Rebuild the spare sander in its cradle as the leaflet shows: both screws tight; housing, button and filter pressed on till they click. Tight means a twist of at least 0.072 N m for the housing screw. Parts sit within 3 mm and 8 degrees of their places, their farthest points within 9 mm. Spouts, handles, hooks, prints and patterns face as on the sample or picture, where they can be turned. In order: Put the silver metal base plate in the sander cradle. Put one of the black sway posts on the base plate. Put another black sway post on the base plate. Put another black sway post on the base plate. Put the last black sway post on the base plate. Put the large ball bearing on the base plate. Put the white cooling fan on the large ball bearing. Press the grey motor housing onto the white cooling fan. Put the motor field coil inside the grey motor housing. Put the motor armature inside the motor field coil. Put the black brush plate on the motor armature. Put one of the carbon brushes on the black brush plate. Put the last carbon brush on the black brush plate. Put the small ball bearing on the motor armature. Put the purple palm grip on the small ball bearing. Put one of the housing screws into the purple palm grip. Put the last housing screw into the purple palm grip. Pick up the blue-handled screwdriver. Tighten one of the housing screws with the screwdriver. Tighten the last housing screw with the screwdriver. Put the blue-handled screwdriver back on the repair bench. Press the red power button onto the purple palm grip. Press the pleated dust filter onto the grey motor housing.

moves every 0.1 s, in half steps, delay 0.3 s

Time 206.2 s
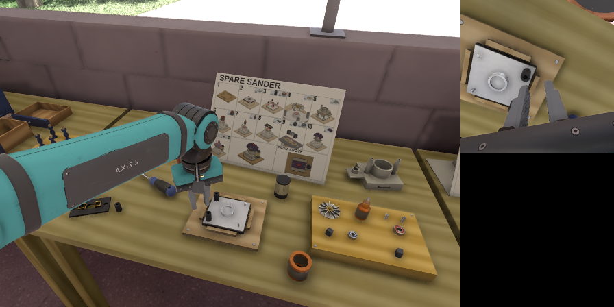C537 R483629365500600500407500464023

R322500534
R322506532
R334524530
R351540525
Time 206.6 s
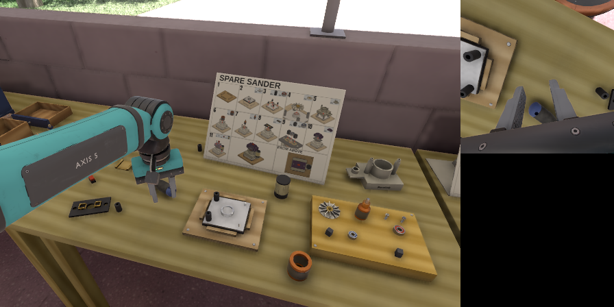C537 R458628370501600500407501464036

R383548519
R418544513
R452530507
hold
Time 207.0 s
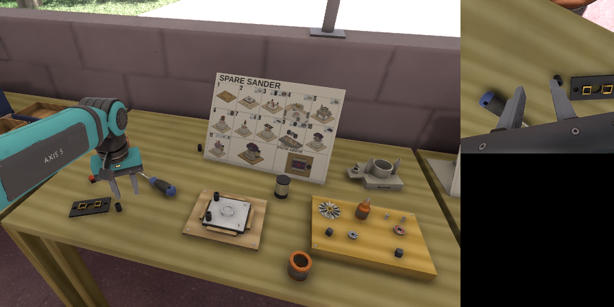C537 R433632375501600500407501464036

hold
hold
hold
R501508498
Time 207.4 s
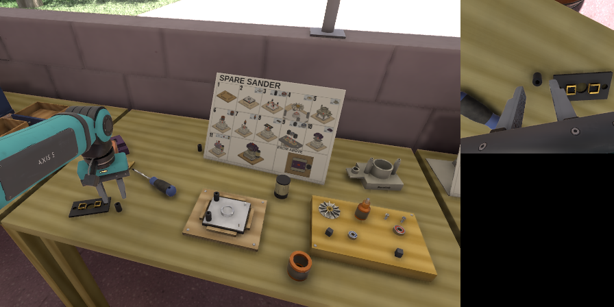C537 R425637376500600500407500464036

R501518498
R501522498500502500500
R501524498
R499528497
R499534497
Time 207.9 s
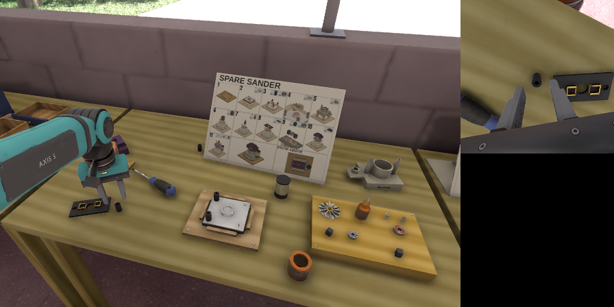C537 R425638377500600500407500464036

R499532497
R501526498
R501516498
hold
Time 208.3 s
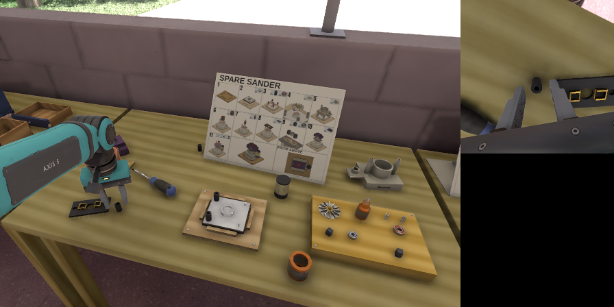C537 R425643376500600500406500465036

hold
R501498498500500500464
hold
hold
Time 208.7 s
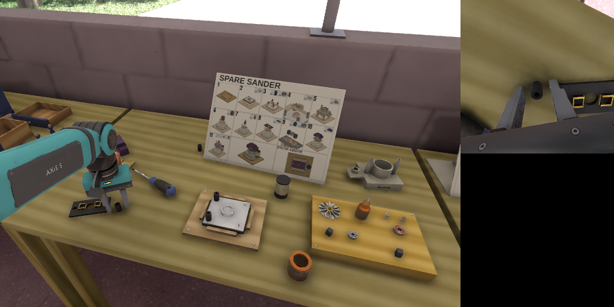C537 R425646376500600500406500465036

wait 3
R501484498
R505468498
R524438494
R549416489
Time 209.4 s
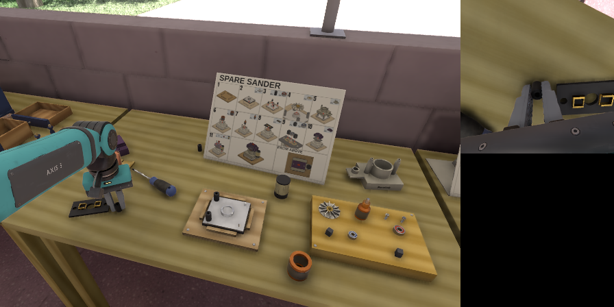C537 R425646376500600500406500465015

R587404480
R621406473
R649430467
R665456464
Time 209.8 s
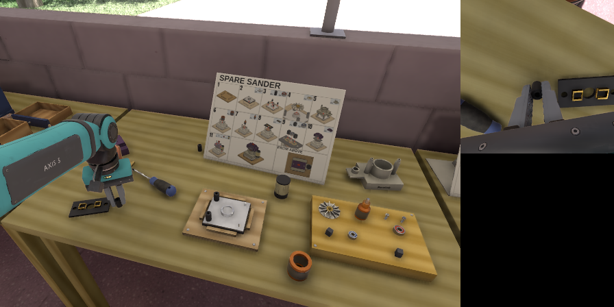C537 R429637376500600500406500465015

R674478463
R677492462
R677498462
R677498462
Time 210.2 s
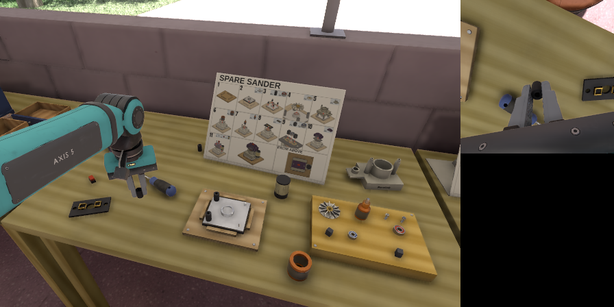C537 R448627372499600500406499465015

R677498462
R675500461
R663504465
R642510470
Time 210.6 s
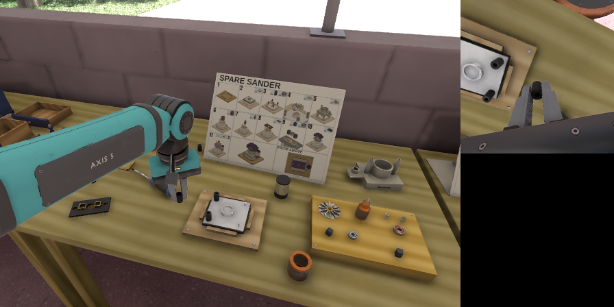C537 R475626367499600500406499465015

R605528478
R570544484
R538552491
R517546494
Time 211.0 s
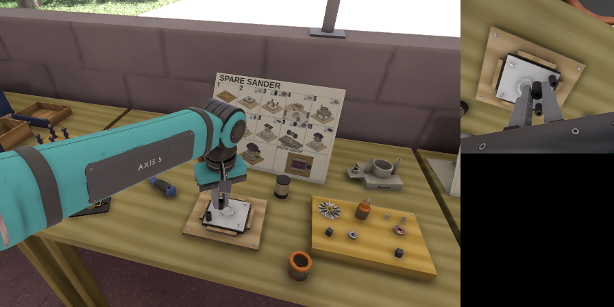C537 R501626361499600500406499465015

R505528498501498498500
hold
hold
hold
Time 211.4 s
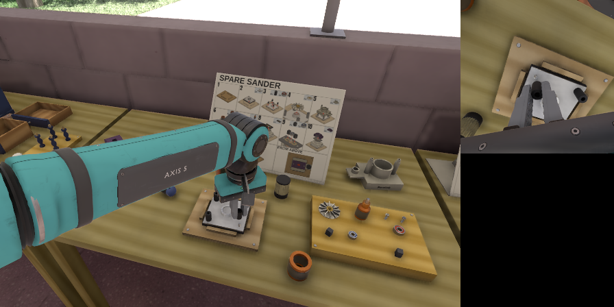C537 R510633359500600500406500465015

hold
R499500497
R500504496
R500506496
R500508496
R499510497
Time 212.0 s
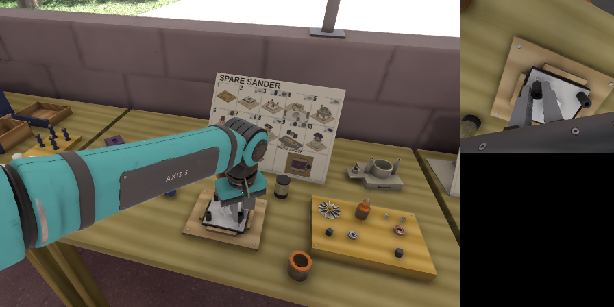C537 R510635359500600500407500464015

R499510497
R498510499
R498508499
R498506499
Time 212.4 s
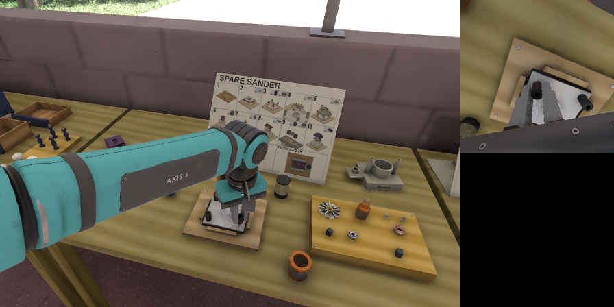C537 R510637359500600500407500464015

hold
hold
hold
R498506499
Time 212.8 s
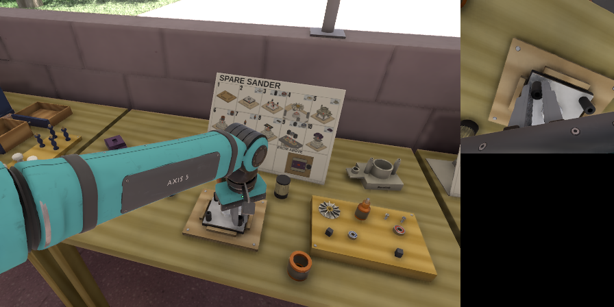C537 R510638359500600500407500464015

R498512499
R498518499
R498520499
R498512499
R498504499
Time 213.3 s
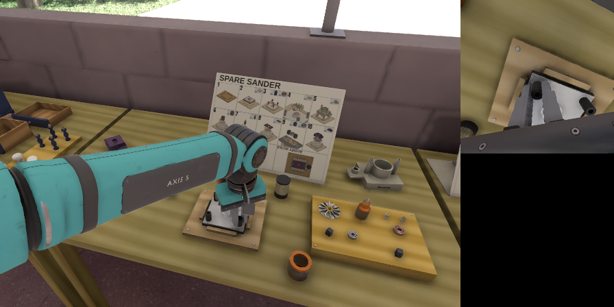C537 R510639359500600500407500464015

hold
hold
R498504499502500501510
R498504499502500501508
hold
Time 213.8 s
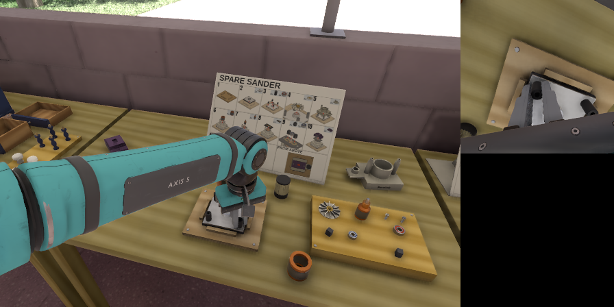C537 R510640359500600500407500464015

hold
R499494497
R498484499
R498466499
